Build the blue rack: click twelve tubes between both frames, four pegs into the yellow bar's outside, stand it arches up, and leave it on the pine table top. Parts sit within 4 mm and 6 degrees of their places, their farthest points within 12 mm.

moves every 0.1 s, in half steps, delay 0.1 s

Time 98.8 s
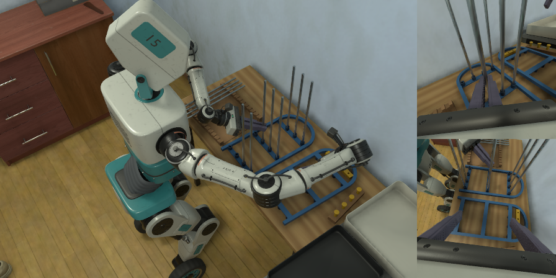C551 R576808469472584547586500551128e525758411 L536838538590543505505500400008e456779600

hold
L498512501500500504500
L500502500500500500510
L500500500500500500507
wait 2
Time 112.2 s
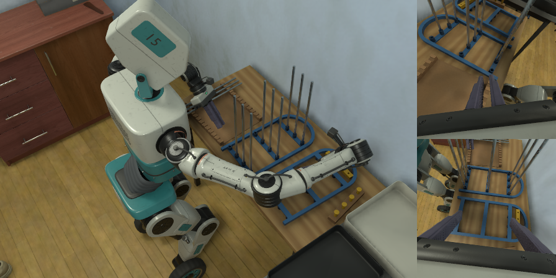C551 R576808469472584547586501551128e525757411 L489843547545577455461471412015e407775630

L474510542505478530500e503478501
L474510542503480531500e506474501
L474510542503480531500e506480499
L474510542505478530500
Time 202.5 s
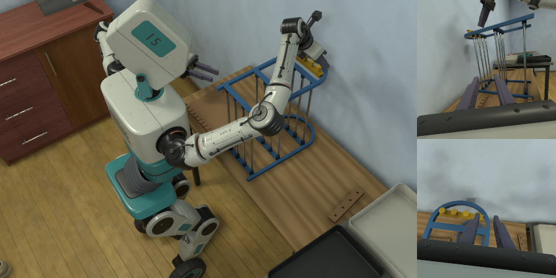C551 R584750534549582530552500415036e527726450 L485814596585500447447500415040e366770626

R495472439
R497482462
R499492484
R500498496
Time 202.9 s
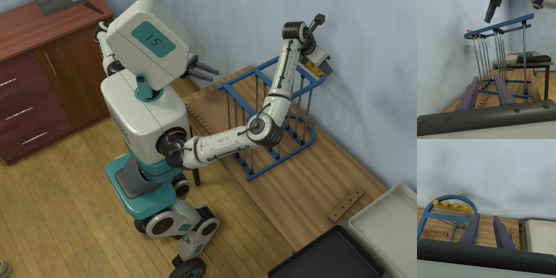C551 R583743520549582530552500415036e525725440 L485814595585500447447500415040e366770626

hold
hold
B500500496
B500500483
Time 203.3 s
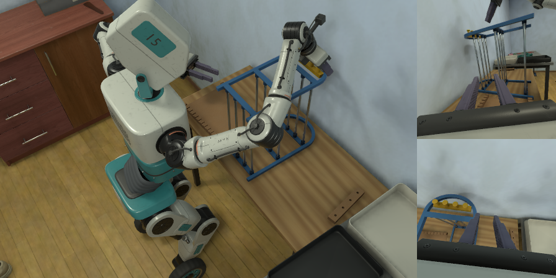C551 R583743519549582530552500415036e525725439 L485814595585500447447500415040e366770626

B500500466
R502502496 L503500498 B500500452
B500500442
R499500498 B500500437
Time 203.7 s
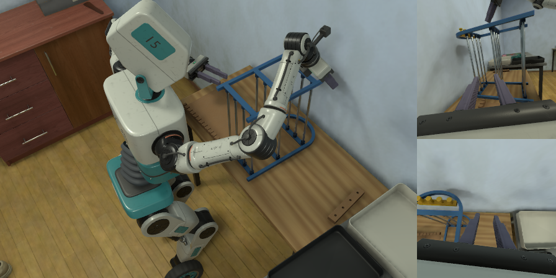C551 R585743500552582524542500409036e519725430 L496814587578500438438500422040e379770630

B500500438
B500500444
R500500500 B500500456
B500500471
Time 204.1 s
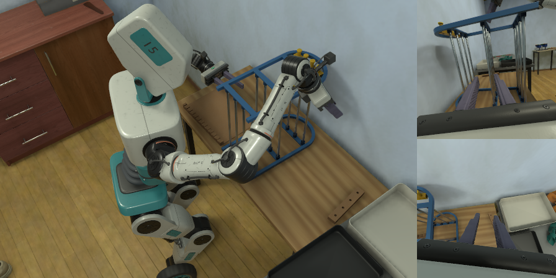C551 R582743469555582514525500403036e504725411 L511814571566500425425500434040e405771635

R499500503 L498500501
R500500504 L497500502
hold
hold
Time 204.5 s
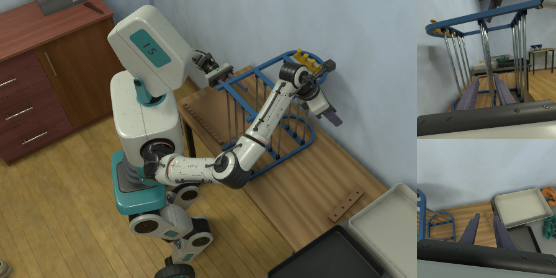C551 R581743464556582513522500402036e500725407 L513814568563500423423500437040e411770635

hold
hold
hold
R505500490 L508500490500502500500
R514500477 L517500478500506500500
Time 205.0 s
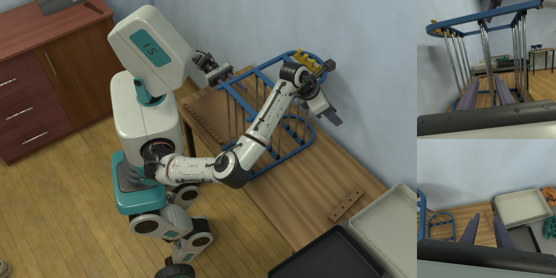C551 R582743464556582512522500402036e500725408 L513814568563500423423500437040e411770635

R523502465 L527500464500508500500
R527502457 L535500454500510500500
R523500462 L538500451500510500500
R516500473 L538500451500510500500
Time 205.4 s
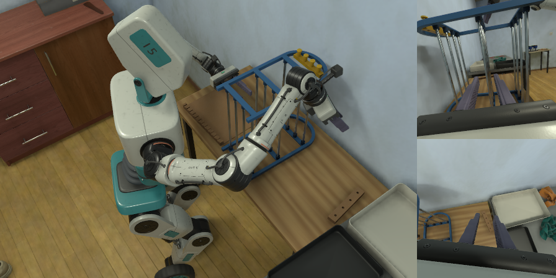C551 R586743457556582512522500402036e500727406 L519814561558500419419500442040e421771635

R509498488 L540500447500508500500
L542500439
L543500433500502500500e564510481
L542500431
